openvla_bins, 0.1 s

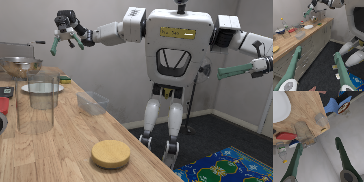R -342 -208 851, 35 73 -59, 94 -27 21, 124. L 378 -75 771, -90 20 39, 41 7 91, 124. Camera 289, 12 -96 -25

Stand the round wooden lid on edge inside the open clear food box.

128 128 128 128 128 128 255 128 128 128 128 128 128 255
